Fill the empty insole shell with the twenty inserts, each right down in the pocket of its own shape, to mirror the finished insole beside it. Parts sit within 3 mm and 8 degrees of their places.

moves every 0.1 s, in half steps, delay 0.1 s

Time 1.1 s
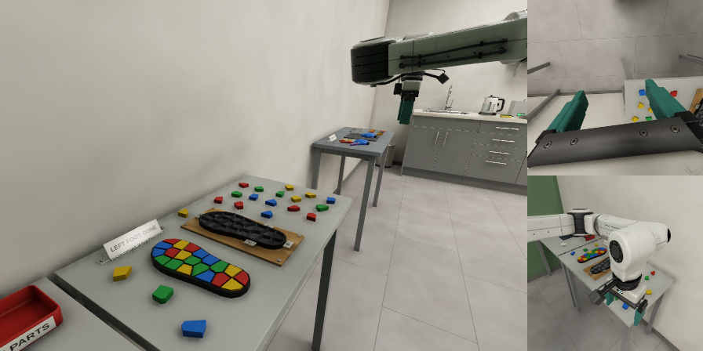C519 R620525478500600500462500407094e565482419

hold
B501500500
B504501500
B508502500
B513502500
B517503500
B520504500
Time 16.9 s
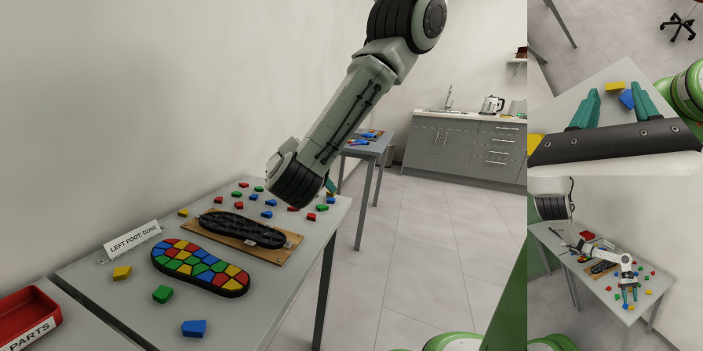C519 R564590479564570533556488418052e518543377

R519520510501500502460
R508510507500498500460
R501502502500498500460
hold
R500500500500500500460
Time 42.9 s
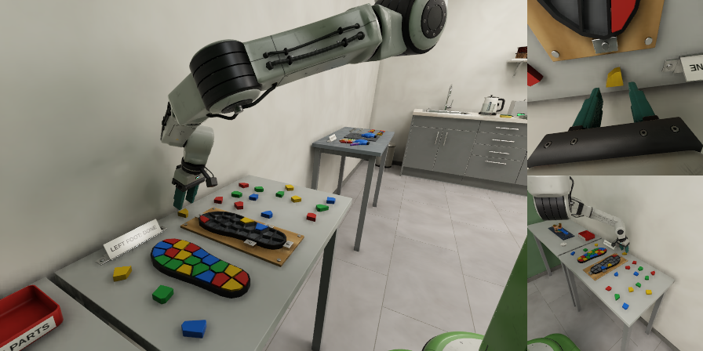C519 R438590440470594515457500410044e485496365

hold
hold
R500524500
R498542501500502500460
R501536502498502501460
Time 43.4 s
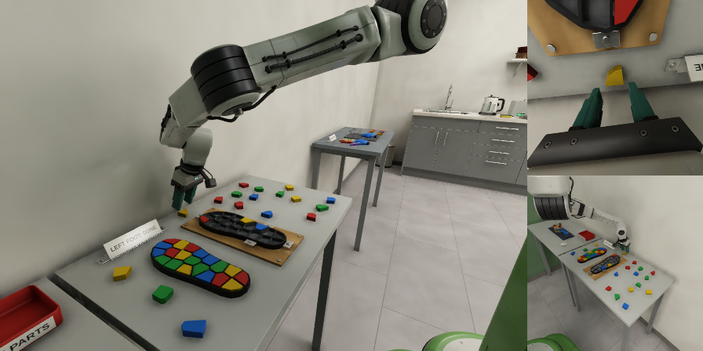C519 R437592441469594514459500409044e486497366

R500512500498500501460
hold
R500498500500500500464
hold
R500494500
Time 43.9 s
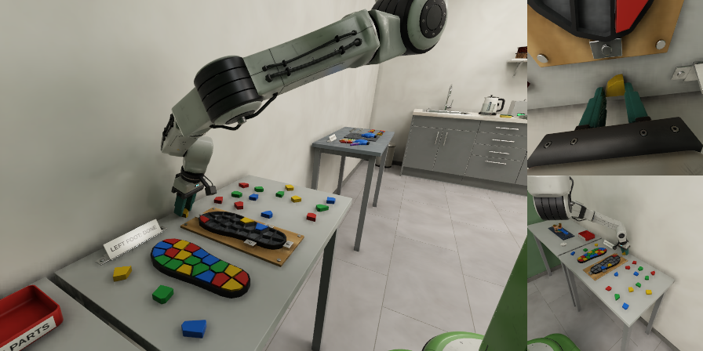C519 R437597441469594514458499409032e486500368

R500476500
R503456498e495468482
R529450486500498500500e499462466
R557458472e508466449
R588470461500496500500e520478435
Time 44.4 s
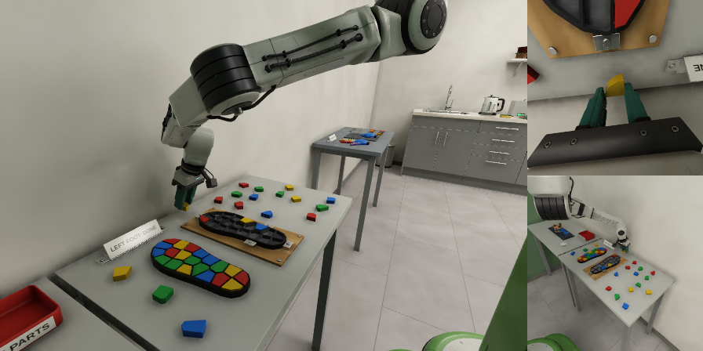C519 R439590440469594514458499409032e485495364

R607482453500496500500e531490429
R617490447500494500500e537494428
R616492445e541498430
R618496444499494498500e546506435
R619500446499494498500e549512440
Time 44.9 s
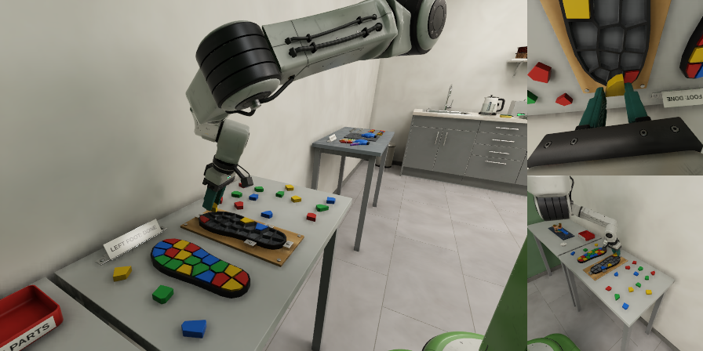C519 R466585427467594513462500408032e493492346

R617504447499494498500e552516442
R617508447e558520444
R617510447500496500500e563522445
R614512449500494500500e564522452
R593516458
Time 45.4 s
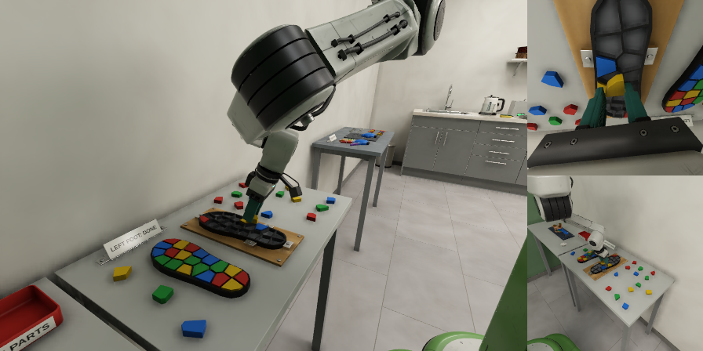C519 R497586413467594512466500406032e508496331

R568518470
R537512484499498498500
hold
hold
hold
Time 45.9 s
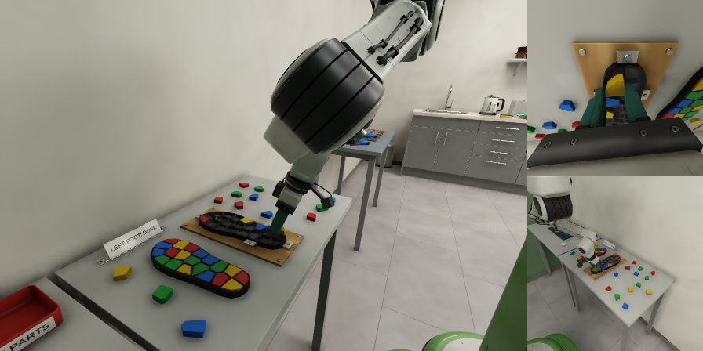C519 R512589406468594511469500405032e518500325

hold
R500504500
R502510499
R502514499
R500514500
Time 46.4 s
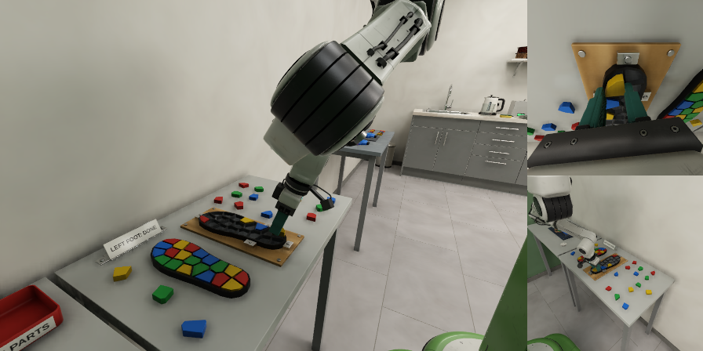C519 R512590406468594511469500405032e518500325

R499510498
R500508500
R500504500
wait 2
R500500500500500500510
R500500500500500500505
hold
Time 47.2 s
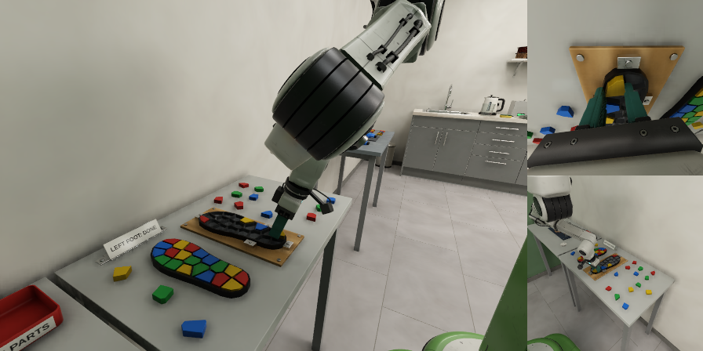C519 R512593406468594511469500405032e518502325

hold
hold
hold
hold
hold
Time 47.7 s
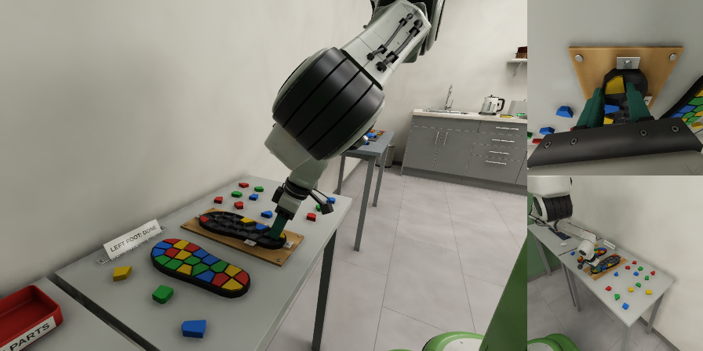C519 R511593406468594510469500405037e518502325

R501490502
R501472502
R500468500e510492490
Re540516482
Re566538478
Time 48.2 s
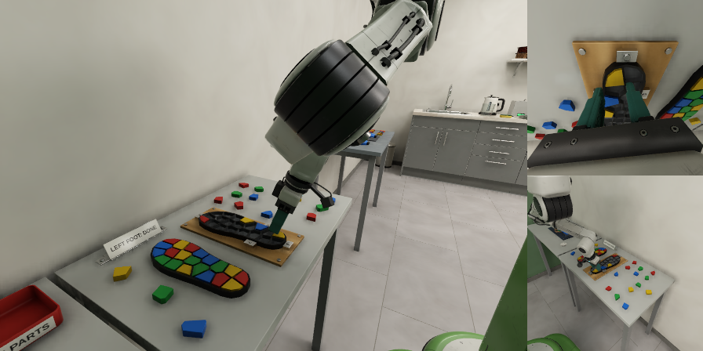C519 R512588406468594511469500405037e519500324

Re578546479
Re579546485
Re579546489
Re580546495
Re581546500
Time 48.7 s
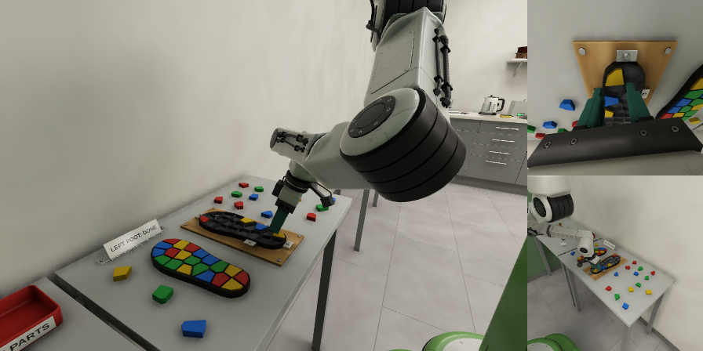C519 R512588406468594511469500405037e538511319

Re580546507
Re579546512
Re577544518
Re575542522
Re573540527
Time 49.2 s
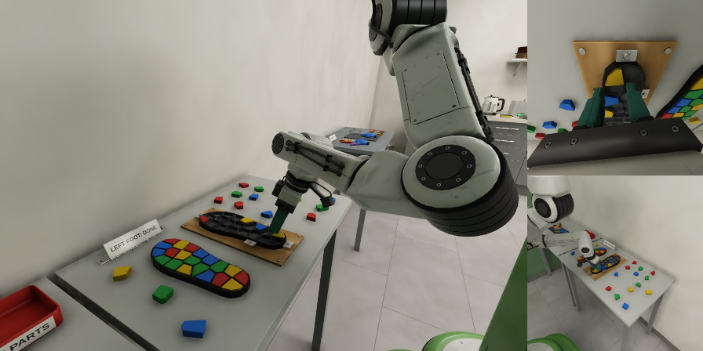C519 R511588406468594511469500405037e558523322

Re573540532
Re571536535
Re566534538
Re563534542
R495496487500506500515e547518526
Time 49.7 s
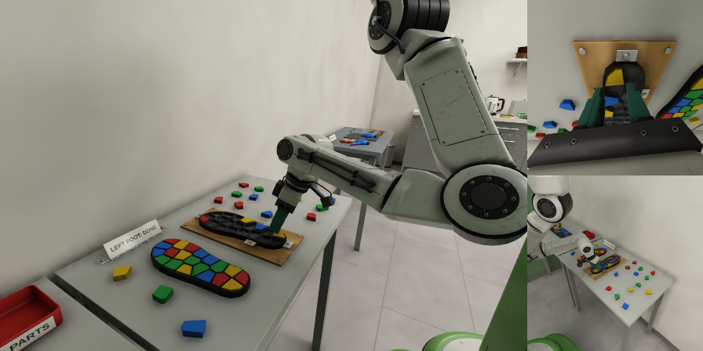C519 R512588406468594511469500405037e577533330

R481490463499520498500e514484485
R466488432498536497500e482448444
R451488406497550495500e464428429
R443488392495558491500e454420427
R440488387492560491500e441412433
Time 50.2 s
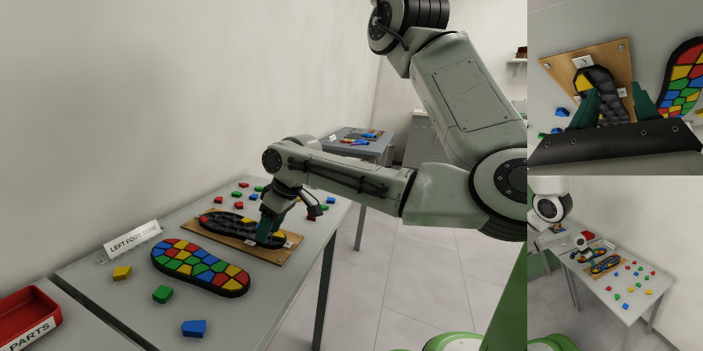C519 R504586390475595517443500418052e579527324

R438492388491560492500e431412440
R438496388489562493500e427418454
R441500389486562492500
R442502388484562493500
R442506388483560494500
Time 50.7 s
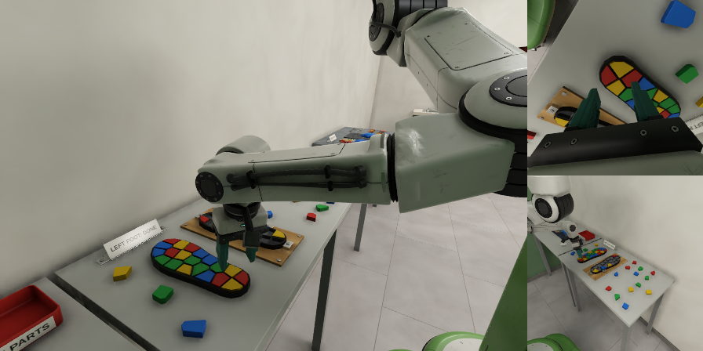C519 R488585361493598516408500460052e561505311

R441510386479560496500
R446520397480556498500
R459534420484544500500
R473538449488530503500
R489524476
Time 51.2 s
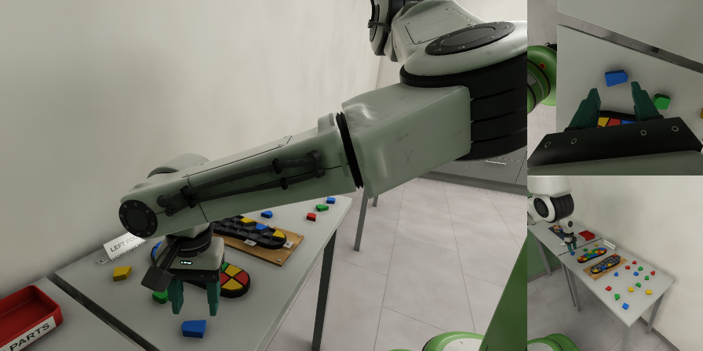C519 R474590336500600502400500505052e546497310

hold
hold
R501500502499500498500
hold
hold
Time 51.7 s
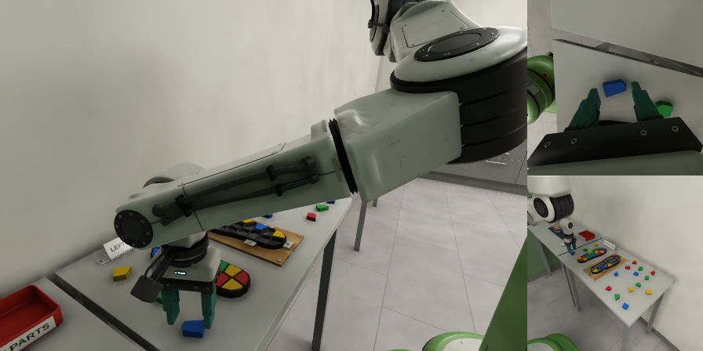C519 R473592334500600500400500509052e544498311

R501516502
R501532502501500502460
R501528502501500502460
R500510500500498500460
R500500500500500500460
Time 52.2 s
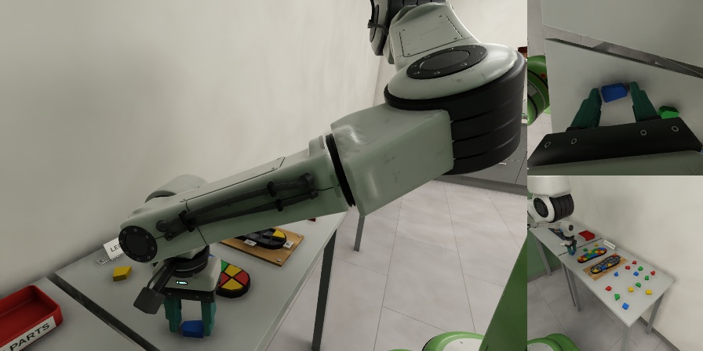C519 R473597334500600500400500509044e544501312

R500498500500500500460
hold
R500496500
R501476502e498478492
R500456504500496500500e500470488
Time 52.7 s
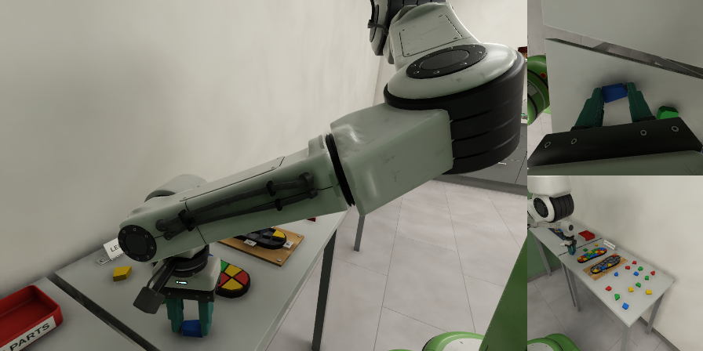C519 R473596334500600500400500509040e544501312

R496450530500478500500
R492458562500456500500
R488472595500434500500
R489484613500418500500
R486490624500410500500e449532532
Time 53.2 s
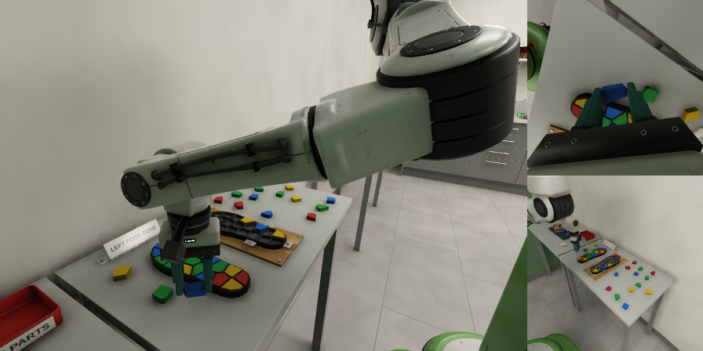C519 R471586349500600500404500473040e541497312

R485492626500408500500e445540541
R485494626502406499500e444550551
R485496626502406499500
R485498626500406500500
R485502626500406500500
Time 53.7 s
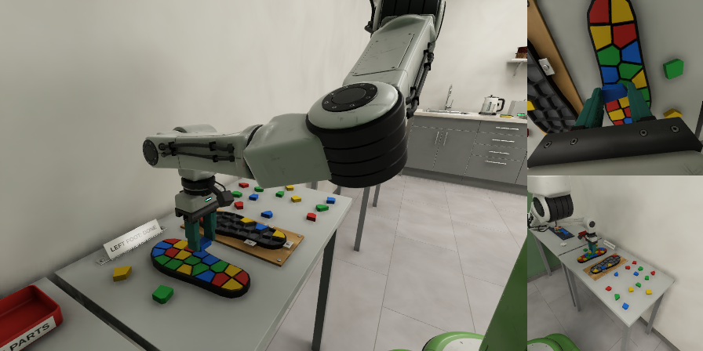C519 R468584382500600500455500411040e527509323

R485504626500406500500
R487506625500406500500e451554591
R485510626500406500500e454550596
R486512624501408502500e460548599
R488514604501422502500
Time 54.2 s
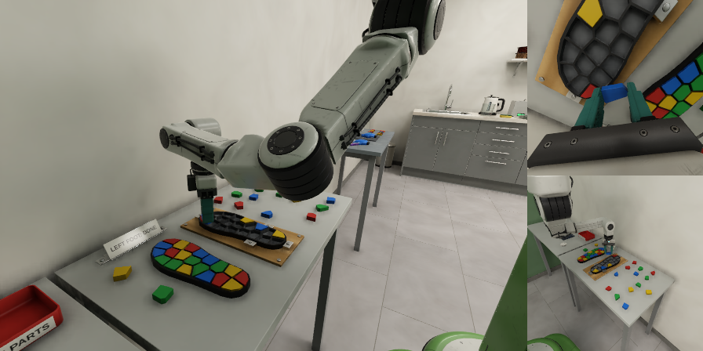C519 R464586415501600500537500407040e514524346

R493516576501442502500
R496512541500468500500
R499504514500488500500
hold
hold
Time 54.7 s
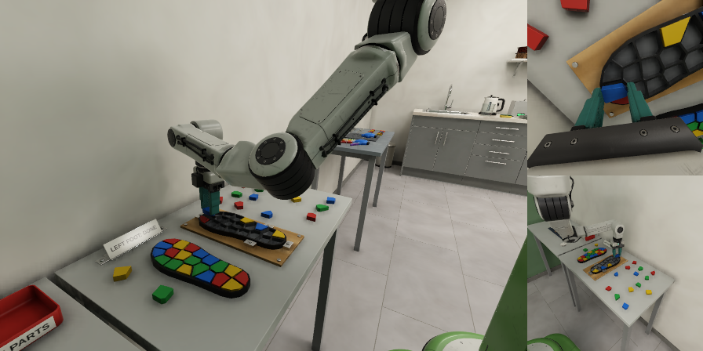C519 R462589428500600500567500426040e510531361

R500500500
hold
R499504498
R499508498
R500512500
R500514500
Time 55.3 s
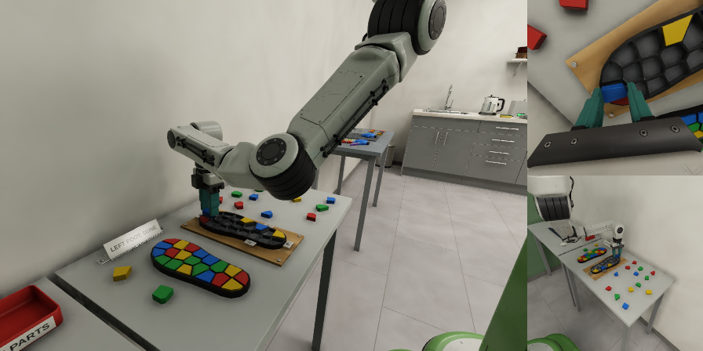C519 R462590428500600500567500426040e510531361

R500518500
R500516500
R500510500498498501500
hold
hold
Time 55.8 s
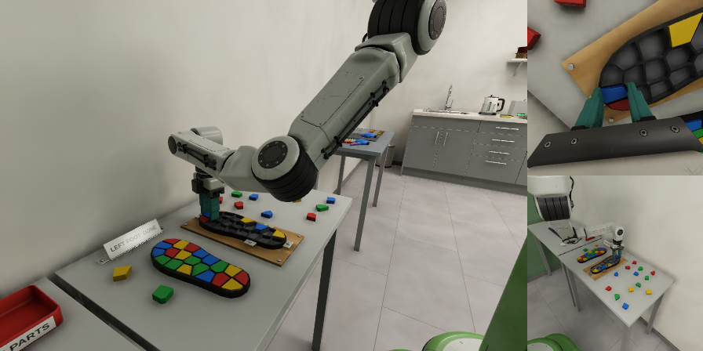C519 R462594428500600500568500426040e511532362

hold
R502498499500500500510
R502498499500500500506
R500500500
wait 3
R502490499
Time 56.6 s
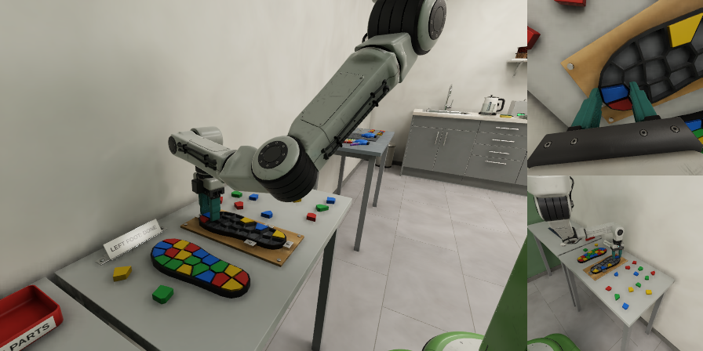C519 R462594428500600500568500427046e511532362

R500472500
R503462514501508502500e483482498
R510468542498524504500
R519478574496542505500
R528486601495558507500
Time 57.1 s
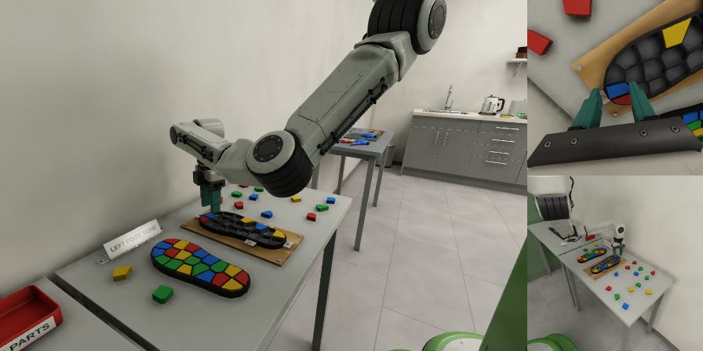C519 R463588432499600499562500422046e508529362

R532488616495566512500e450478570
R533494622496570514500e453476578
R531500623497570511500e459478586
R533508622500570507500e468480590
R530518612501564506500e479486584
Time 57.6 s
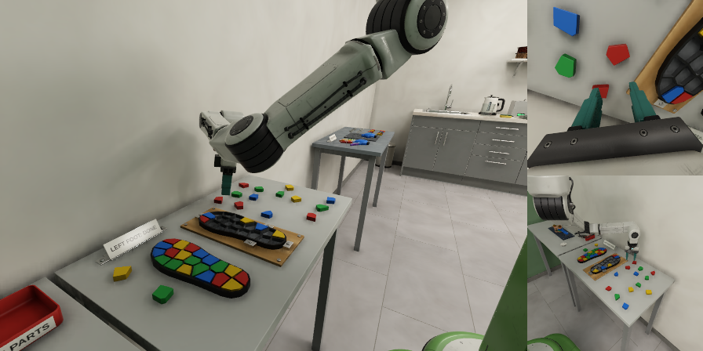C519 R471586461489599498509499400046e496524381

R525530587502550503500e492494567
R514530557503532501500
R506518527502514499500
hold
hold
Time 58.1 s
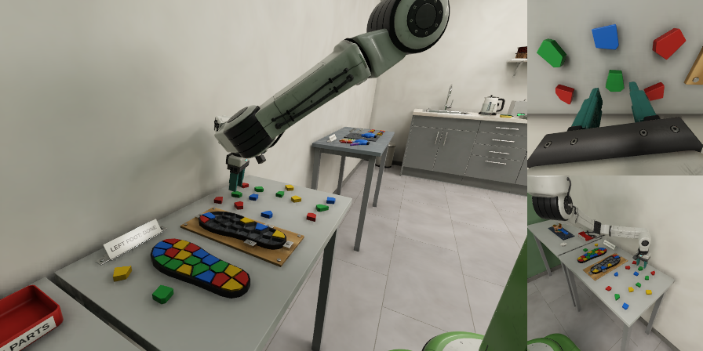C519 R476592481487599504471500404046e494522397

hold
hold
hold
R501498497
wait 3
R499520498500502500500
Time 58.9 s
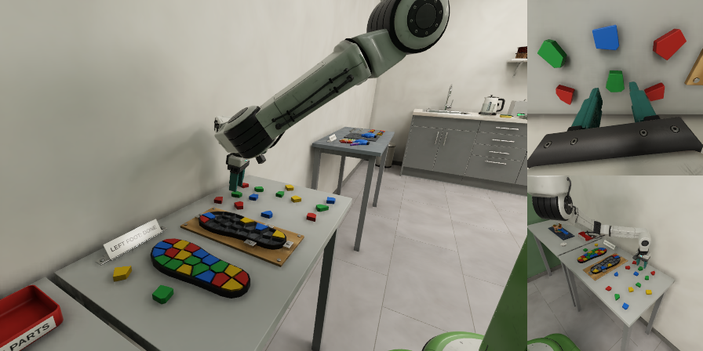C519 R476591480487599504471500404046e494522396

R499536498500504500460
R500530500500502500460
R500512500501500502460
hold
hold
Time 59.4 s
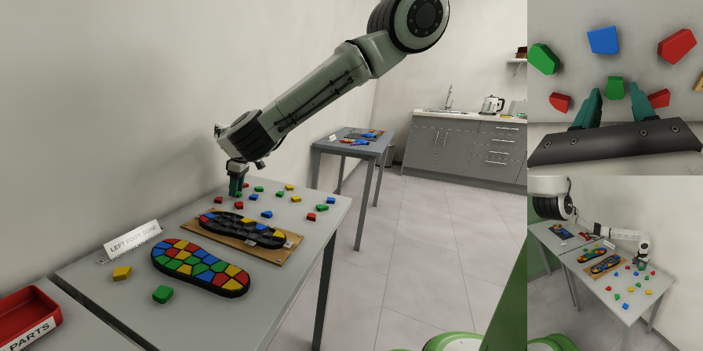C519 R476597480487599504469500405046e496525397

R502498499500500500460
hold
hold
R500496500
R500476500
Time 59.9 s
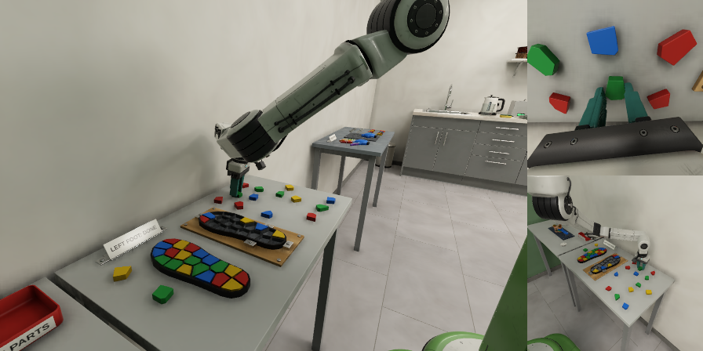C519 R476597480486599505469500405032e496525396

R500454496500502500500
R506450471500516500500e484478463
R517458444500534500500
R526470413499552498500
R533482393499562498500
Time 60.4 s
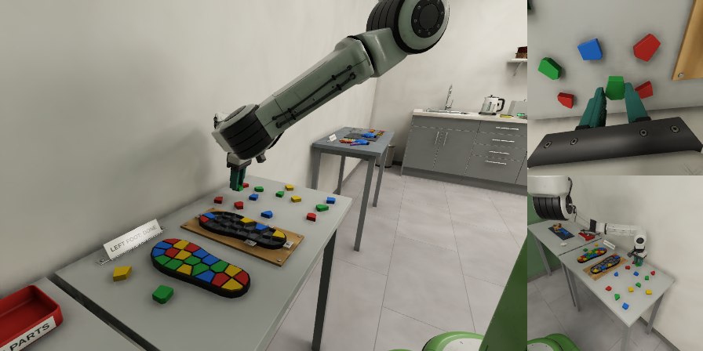C519 R478587472487599507454500411032e493521388

R535488383497568499500e512468373
R536492382497570499500e516456375
R536496382499570498500e523450379
R536500382499568498500e530446384
R536504382499568498500e533440393
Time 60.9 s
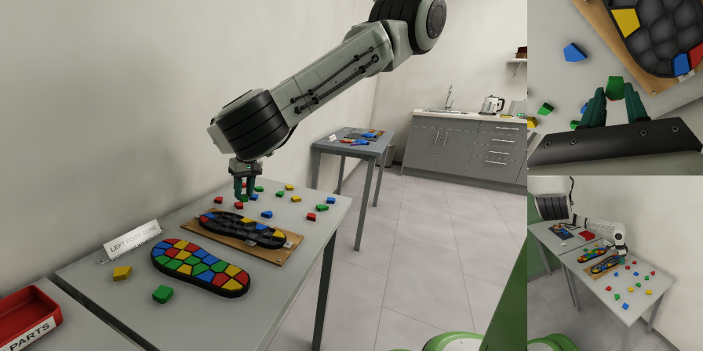C519 R487584442493599513412500453032e497512357

R534506383500570500500e537434400
R533510382500570500500
R534512386499566498500
R528516408499554498500
R519518433500540500500
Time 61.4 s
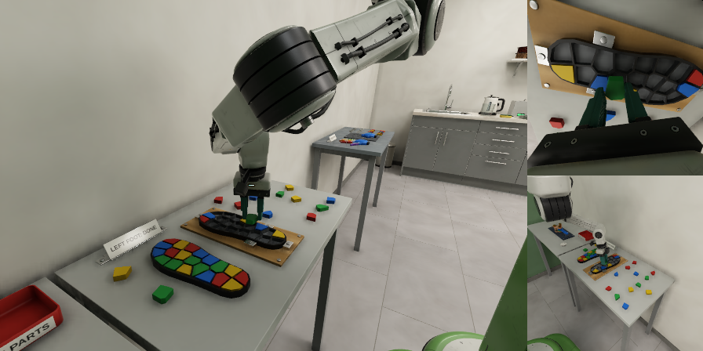C519 R496587413501599514401500512032e507496332

R510512465500522500500
R504504486
hold
hold
R500504500
R500508500
